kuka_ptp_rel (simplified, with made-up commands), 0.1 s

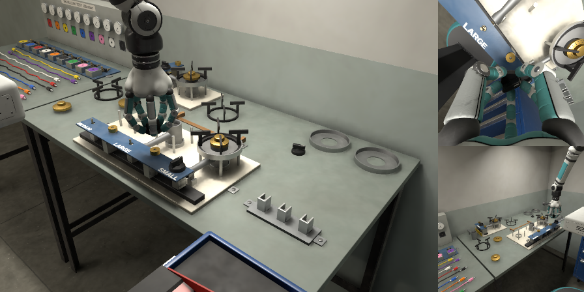R joints 23 22 130 -1 27 70, 420 -158 162, 0 -1 -100, -4 -100 1, 35, tips 0 -26 146, 25 -8 146, 15 21 146, -15 21 146, -24 -8 146. Torso joints 787. Base. Camera -88 -809 589, 65 56 -51, 66 -75 0

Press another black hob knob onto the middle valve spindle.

PTP_REL {A1 -3.61, A2 -0.85, A3 1.04, A4 0.28, A5 -0.25, A6 3.17}
GRIP(20.4)
